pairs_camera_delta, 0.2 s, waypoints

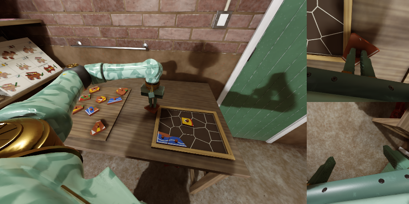R 469 258 143, 0 74 67, -48 -59 65, 110. L -3 16 577, 1 74 67, -96 -18 21, 12. Base. Head 37 42. Camera 1287, 0 -74 -67

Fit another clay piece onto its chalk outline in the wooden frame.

R: position x=+0 y=+0 z=+0 | L: position x=+24 y=+1 z=+1 rotation rx=+0.0 ry=-7.3 rz=-6.5 grip=-12 | base forward=+0 left=+0 turn_left=+0.0
